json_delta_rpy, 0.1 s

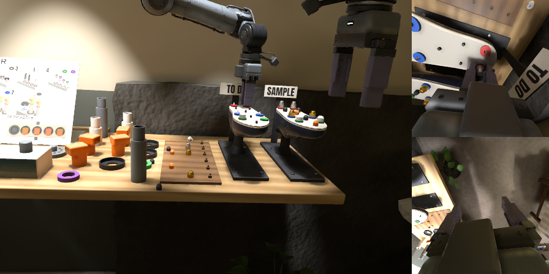R 525 -101 285, 0 0 -100, 0 -100 0, 94. L 468 427 179, 0 0 -100, -9 100 0, 23. Base. Camera 239 -600 345, 10 96 -27, 99 -8 6

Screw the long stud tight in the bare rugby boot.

{"left": {"position": {"x": 0.3, "y": 0.7, "z": -0.3}, "rotation": {"roll": 0.0, "pitch": 0.0, "yaw": 1.3}, "grip": 0.33}}
